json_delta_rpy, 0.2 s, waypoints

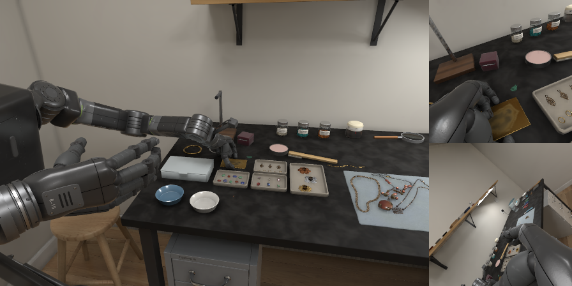R 471 -93 348, -7 100 -1, 100 7 -1, 96, tips 15 -12 123, 21 106 124, 4 106 125, -13 107 122, -28 104 102. L 567 463 7, 40 0 -92, -1 -100 0, 39, tips 16 -9 115, 15 -84 117, 6 -44 74, -10 -40 66, -22 -39 59. Camera 709 -458 550, -20 87 -45, 98 21 -3

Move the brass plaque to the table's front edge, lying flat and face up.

{"right": {"position": {"x": 0.3, "y": 0.0, "z": -0.2}}, "left": {"position": {"x": 0.2, "y": 0.7, "z": -5.0}, "rotation": {"roll": 0.1, "pitch": 0.2, "yaw": 0.1}, "grip": 0.25, "thumb": {"thumb_x": 0.0, "thumb_y": -12.0, "thumb_z": -1.0}, "index": {"index_x": 1.0, "index_y": 12.0, "index_z": -2.0}, "middle": {"middle_x": 0.0, "middle_y": 0.0, "middle_z": -2.9}, "ring": {"ring_x": 0.0, "ring_y": 0.0, "ring_z": -2.9}, "little": {"little_x": 1.0, "little_y": 0.0, "little_z": -2.0}}}
